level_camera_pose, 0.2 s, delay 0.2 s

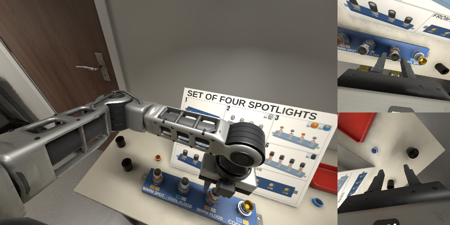R 462 395 46, 0 100 0, 52 0 -85, 54. L 130 409 138, 0 100 -1, 94 0 -33, 40. Base. Camera 508, 0 67 74, 100 0 0
R616599262500600500552500415054 L533602284500600499594500467040 B500500500

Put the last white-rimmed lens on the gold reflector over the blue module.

L517598297498600495592500462044
